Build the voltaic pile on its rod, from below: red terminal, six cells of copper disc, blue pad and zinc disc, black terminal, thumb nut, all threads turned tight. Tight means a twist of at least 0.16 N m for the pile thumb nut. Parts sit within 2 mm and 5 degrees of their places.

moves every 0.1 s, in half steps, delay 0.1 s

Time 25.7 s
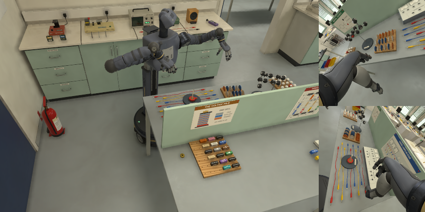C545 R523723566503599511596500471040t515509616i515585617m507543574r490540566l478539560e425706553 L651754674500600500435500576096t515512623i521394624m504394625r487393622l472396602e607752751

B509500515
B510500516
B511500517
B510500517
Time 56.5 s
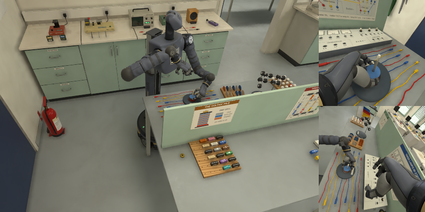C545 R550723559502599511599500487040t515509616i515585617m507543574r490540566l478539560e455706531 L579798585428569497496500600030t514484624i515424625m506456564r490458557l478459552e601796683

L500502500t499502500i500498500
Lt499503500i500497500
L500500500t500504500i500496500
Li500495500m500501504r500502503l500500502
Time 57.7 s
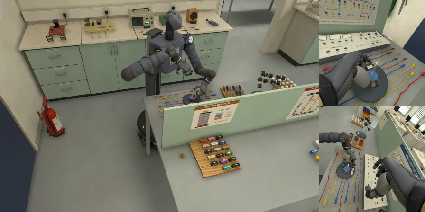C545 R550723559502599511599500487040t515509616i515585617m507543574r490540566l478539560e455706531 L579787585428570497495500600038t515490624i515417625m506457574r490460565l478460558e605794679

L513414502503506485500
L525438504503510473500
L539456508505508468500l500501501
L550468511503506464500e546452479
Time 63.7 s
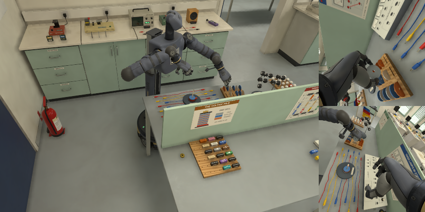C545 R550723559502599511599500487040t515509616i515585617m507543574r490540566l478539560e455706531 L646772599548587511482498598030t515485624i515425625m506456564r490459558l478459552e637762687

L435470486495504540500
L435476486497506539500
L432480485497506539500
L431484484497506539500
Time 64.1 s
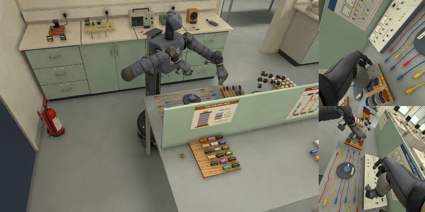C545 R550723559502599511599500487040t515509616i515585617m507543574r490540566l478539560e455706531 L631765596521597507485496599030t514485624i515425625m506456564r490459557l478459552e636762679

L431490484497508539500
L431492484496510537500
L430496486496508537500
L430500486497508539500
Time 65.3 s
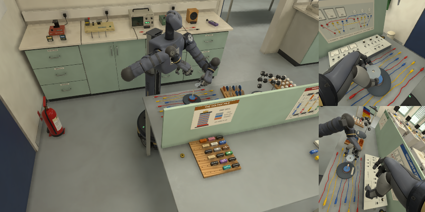C545 R550723559502599511599500487040t515509616i515585617m507543574r490540566l478539560e455706531 L585767586441581502501498600030t514485624i515425625m506456564r490459557l478459552e617783668

L484538500497492520500
L496532505499496510500
L503518505
hold
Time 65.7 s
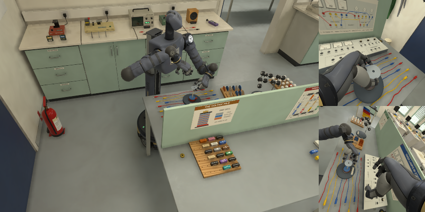C545 R550723560502599511599500487040t515509616i515585617m507543574r490540566l478539560e455706531 L580774585428570497496500600030t514485624i515425625m506456564r490459557l478459552e609790674

L500500500
hold
hold
hold
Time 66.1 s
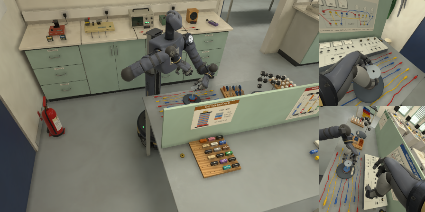C545 R550723559502599511599500487040t515509616i515585617m507543574r490540566l478539560e455706531 L580775585428569497496500600030t514485624i515425625m506456564r490459557l478459552e609791675

hold
L499504498
L495508496
L495510496
L497510495
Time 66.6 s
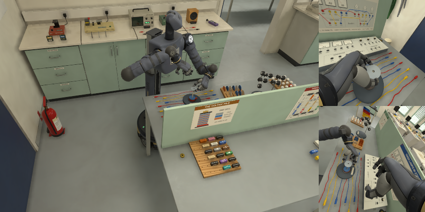C545 R550723559502599511599500487040t515509616i515585617m507543574r490540566l478539560e455706531 L579776585428569497496500600030t514485624i515425625m506456564r490459557l478459552e609791675

L499508498
L501504502
Lt502492499r499499500
L501500502
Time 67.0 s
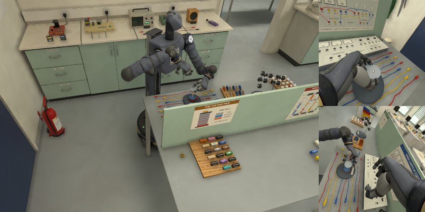C545 R550723559502599511599500487040t515509616i515585617m507543574r490540566l478539560e455706531 L579778585428569497496500600030t514485624i515425625m506456564r490459557l478459552e608791675

hold
hold
L500500500
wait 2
L500510500t499492499
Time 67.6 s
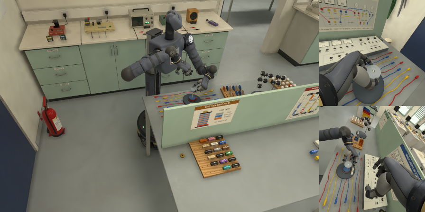C545 R550723559502599511599500487040t515509616i515585617m507543574r490540566l478539560e455706531 L579778585428570497496500600030t515485624i515425625m506456564r490458558l478459552e608791675

L500524500
L500546500
L500560500
L501568502e473520525
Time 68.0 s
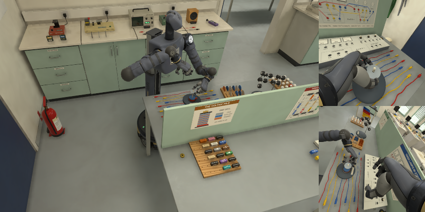C545 R550723559502599511599500487040t515509616i515585617m507543574r490540566l478539560e455706531 L579785584428570497496500600030t514485624i515425625m506456564r490458558l478459552e606793677

L500564500
L500550500
L501532502t501494500i501506500
L501518502t500498500i500502500
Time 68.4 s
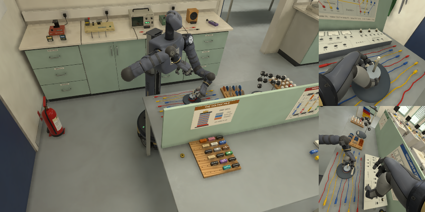C545 R550723559502599511599500487040t515509616i515585617m507543574r490540566l478539560e455706531 L579797585428569497496500600030t514485624i515425625m506456564r490458558l478459552e602796682

L500508500t500501500i500499500
Lt500502500i500498500
Lt500503500i500497500
L498500501t500504500i500496500
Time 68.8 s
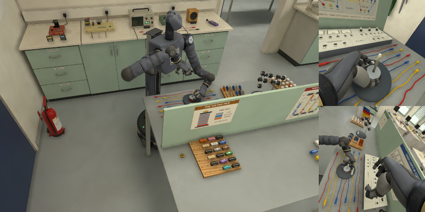C545 R550723559502599511599500487040t515509616i515585617m507543574r490540566l478539560e455706531 L579798585428570497496500600032t514486624i515423626m506456564r490458558l478459552e601797683

Li500494500m500501504r500502503l500501502
Lt501502500m500501507r501503504l501503503
Lm500501507r500501506l501502505
L500492500m500500506
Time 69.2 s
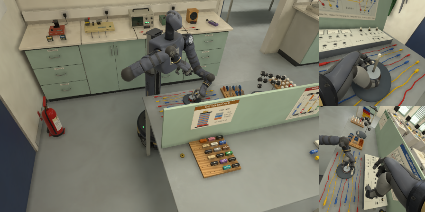C545 R550723559502599511599500487040t515509616i515585617m507543574r490540566l478539560e455706531 L579799585428570497496500600038t514490624i515417626m506457569r490460561l479461554e601797683

L500476500r500499503l500500503
L500450500r500500502
L500422500m500500501r500500502l500500502
L502404499
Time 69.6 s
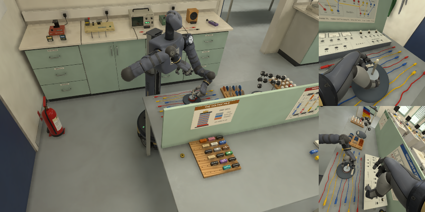C545 R550723559502599511599500487040t515509616i515585617m507543574r490540566l478539560e455706531 L579791585428570497496500600039t515490624i515416626m506457573r490460565l479461558e602796681

L502396499501502497500
L509406500501504490500
L523428501503508477500
L538450499504510470500
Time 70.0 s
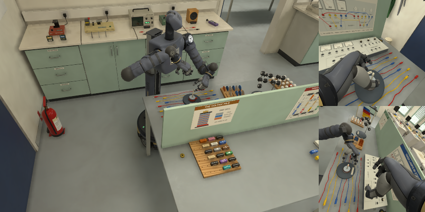C545 R550723559502599511599500487040t515509616i515585617m507543574r490540566l478539560e455706531 L581771585432574499498500600038t515490624i515416626m506457574r490460566l478461559e611789672

L554464497504506466500
L564474499503502464500
L569480500502500462500
L571486499502496462500e534458495
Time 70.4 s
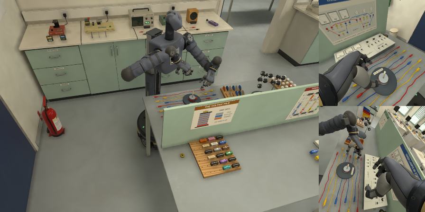C545 R550723559502599511599500487040t515509616i515585617m507543574r490540566l478539560e455706531 L593764584453588503501497600038t515490624i515416626m506457574r490460566l478461559e622777665

L572488498502494462500
L573492500502494462500
L576496501503492464500
L577500498503492464500
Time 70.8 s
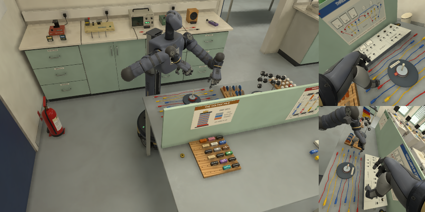C545 R550723559502599511599500487040t515509616i515585617m507543574r490540566l478539560e455706531 L610763584479598503496496600038t515490624i515416626m506457574r490460566l478461559e629768665

L577500498503492464500
L575504499503492464500
L575508499503492464500
L575512499504492463500
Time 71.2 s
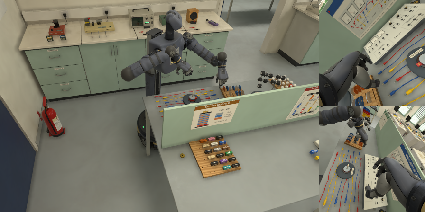C545 R550723559502599511599500487040t515509616i515585617m507543574r490540566l478539560e455706531 L627763584505600505489496599038t515490624i515416626m506457574r490460566l478461559e634762668

L574516497504492463500
L572522498504494463500
L571526499504496463500
L569532500504498463500
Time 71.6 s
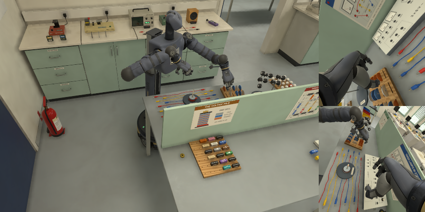C545 R550723559502599511599500487040t515509616i515585617m507543574r490540566l478539560e455706531 L644767584531595509483496598038t515490624i515416626m506457574r490460566l478461559e637759671

L566538499503498461500
L561548498503502461500
L556558501503506464500
L542568502502508467500
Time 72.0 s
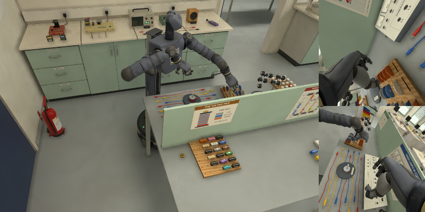C545 R550723559502599511599500487040t515509616i515585617m507543574r490540566l478539560e455706531 L659776583556582512482498598038t515490624i515416626m506457574r490460566l478461559e637760675

L527576503500508472500
L513570502499508482500
L505552502
L503530501
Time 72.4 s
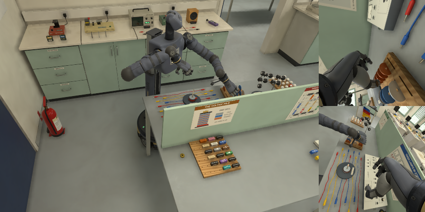C545 R550723560502599511599500487040t515509616i515585617m507543574r490540566l478539560e455706531 L665790584569572509487500599038t515490624i515416626m506457574r490460566l478461559e635766681

L500512500
hold
hold
hold
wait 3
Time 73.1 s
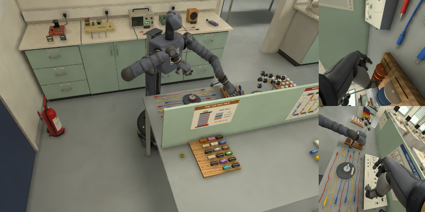C545 R550723559502599511599500487040t515509616i515585617m507543574r490540566l478539560e455706531 L665792584569572509487500599038t515490624i515416626m506457574r490460566l478461559e634767682

L500508500
L500518500
L498528501
L498532501
L500530500
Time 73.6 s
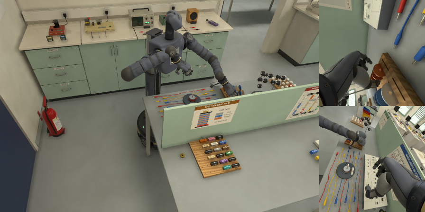C545 R550723559502599511599500487040t515509616i515585617m507543574r490540566l478539560e455706531 L665796584569572509487500599038t515490624i515416626m506457574r490460566l478461559e633769683

L500522500t500496500i500503499
L500516500t500495500
L500510500i500504500
Lt500496500i500505500
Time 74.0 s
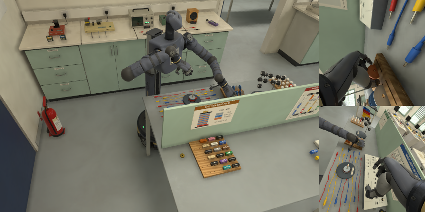C545 R550723559502599511599500487040t515509616i515585617m507543574r490540566l478539560e455706531 L665801584569572509487500599035t515487624i515419625m506457574r490460566l478461559e632771683

Lt500496500i500505500
Lt500501500i500505500
Lt500499500i500502500
Lt501494500i501506500m500500498r500500498l500500499
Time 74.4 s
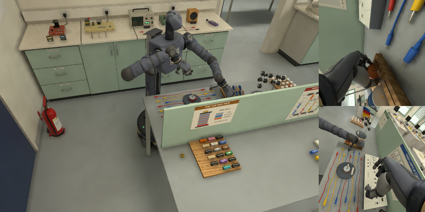C545 R550723559502599511599500487040t515509616i515585617m507543574r490540566l478539560e455706531 L665801584569572509487500599031t515485624i515423625m506457574r490460566l478461559e632771683

Lt501492499i501506499m500500497r500500497l501500497
Lt501491499i501507499m500500497
L500492500i500508499m500500497r500500497
L500482500m500500497r500500497l501499498
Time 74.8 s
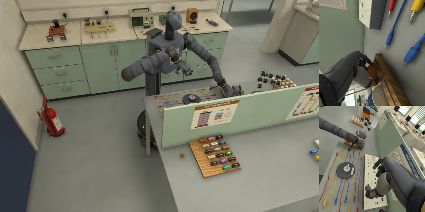C545 R550723559502599511599500487040t515509616i515585617m507543574r490540566l478539560e455706531 L665801584569572509487500599029t515484624i515424625m506457571r490460563l479461557e632771683

L500472500t500493499m500500497l500500498
L498464501m500500497r500500497l500500498
L498440501501500502500m500500497l500500498
L497416499500498504500e523464487
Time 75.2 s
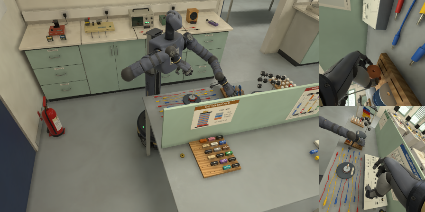C545 R550723559502599511599500487040t515509616i515585617m507543574r490540566l478539560e455706531 L665795584569572509487500599029t516484624i515424625m506457567r490460560l479461554e633769683

L483406498500494516500t499492499i501507499m500499498r500499498l500499499e523458476
L467410498499490531500
L451422498497490536500
L440438499497494539500r500499499l500499499
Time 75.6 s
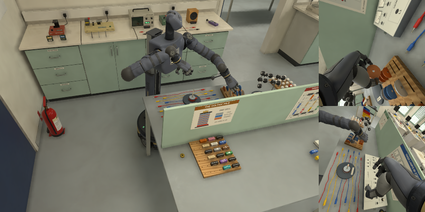C545 R550723559502599511599500487040t515509616i515585617m507543574r490540566l478539560e455706531 L660776584557581511482499598029t515484624i515424625m506456565r490459558l478460553e637762678

L434452501497498539500
L430460503495502540500
L426470503495504540500
L423476502497504539500
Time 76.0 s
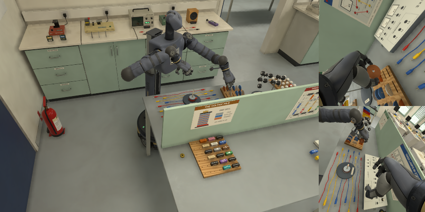C545 R550723559502599511599500487040t515509616i515585617m507543574r490540566l478539560e455706531 L644767584532594508483497598029t515484624i515424625m506456565r490458557l478459552e637759672

L423480502497506539500
L420484501497508539500
L420488501497508539500
L420492501497508539500
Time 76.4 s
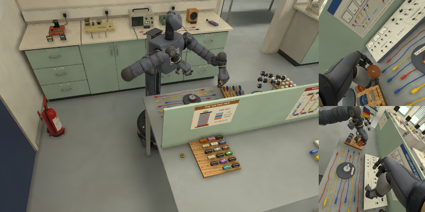C545 R550723559502599511599500487040t515509616i515585617m507543574r490540566l478539560e455706531 L626763584504600505489496599029t515484624i515424625m506456565r490458557l478459552e635762668

L421496503497510539500
L420500501497510539500
L420504501497508539500
L420508501498506538500
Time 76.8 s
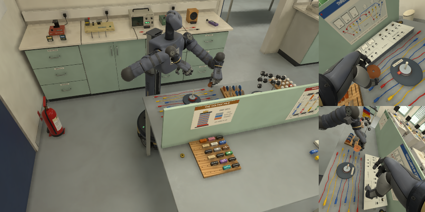C545 R550723559502599511599500487040t515509616i515585617m507543574r490540566l478539560e455706531 L608763584476597503497497600029t514484624i515424625m506456565r490458557l478459552e630768665

L423512502499506539500
L425514501499504539500
L429520501497502540500
L435526502497498539500
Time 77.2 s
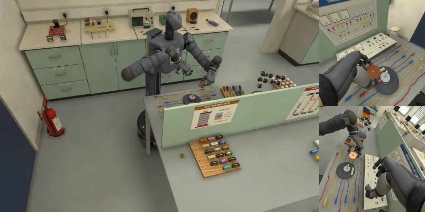C545 R550723559502599511599500487040t515509616i515585617m507543574r490540566l478539560e455706531 L591765584450587503501497600029t514484624i515424625m506456565r490458557l478459552e622777665

L447532504497494536500
L461538504497492531500
L480538505497492523500
L497532506
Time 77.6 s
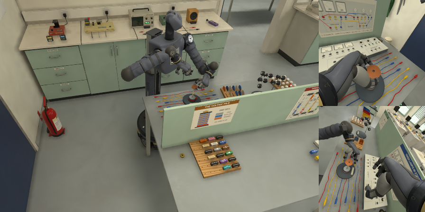C545 R550723559502599511599500487040t515509616i515585617m507543574r490540566l478539560e455706531 L580772585430571498497499600029t514484624i515424625m506456565r490458557l478459552e611788670

L503520505499498503500t502493499
hold
hold
hold
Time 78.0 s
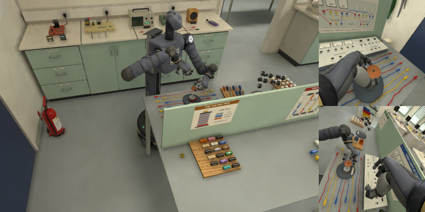C545 R550723559502599511599500487040t515509616i515585617m507543574r490540566l478539560e455706531 L580775585428569497496500600029t515484624i515424625m506456565r490458557l478459552e608791674

hold
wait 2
L499504498
L498508497
L495510496
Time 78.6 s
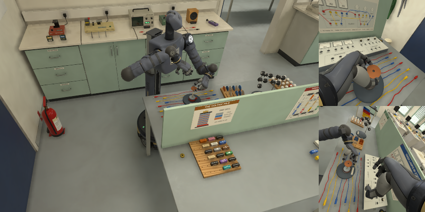C545 R550723559502599511599500487040t515509616i515585617m507543574r490540566l478539560e455706531 L580776585428570497496500600029t515484624i515424625m506456565r490458557l478459552e608791674

L498510497
L499508498
L500506500t500493499
hold
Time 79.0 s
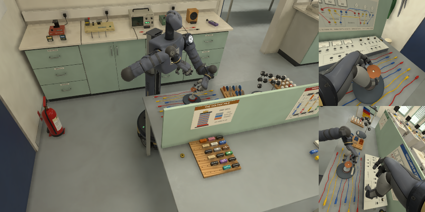C545 R550723559502599511599500487040t515509616i515585617m507543574r490540566l478539560e455706531 L579778585428570497496500600029t515484624i515424625m506456565r490458557l478459552e607792675

hold
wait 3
L501510502
L501522502
L500542500
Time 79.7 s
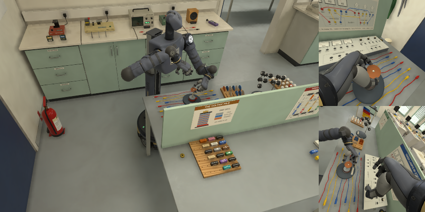C545 R550723559502599511599500487040t515509616i515585617m507543574r490540566l478539560e455706531 L579779585428570497496500600029t515484624i515424625m506456565r490458557l478459552e607792675

L500558500
L500564500
L500562500
L500548500
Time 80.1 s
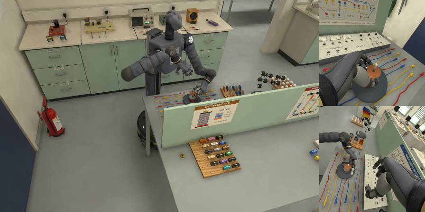C545 R550723559502599511599500487040t515509616i515585617m507543574r490540566l478539560e455706531 L579790585428569497496500600029t515484624i515424625m506456565r490458557l478459552e604795680

L498530501t500495500i501505500
L500516500t500498500i500502500
L500508500t500501500i500499500
Lt500502500i500498500
